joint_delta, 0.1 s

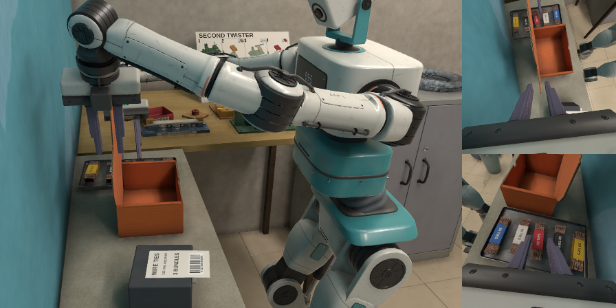R joints 74 34 -68 50 -69 86 -83, 589 -187 49, -6 64 -77, 100 9 0, 38. L joints 104 21 -77 39 -77 104 -65, 609 180 249, 0 -33 -94, -100 -1 1, 29. Torso joints 340. Base. Camera 532 988 610, -18 -89 -43, -98 18 4

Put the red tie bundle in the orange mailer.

R489489498485497493483462 B500500500
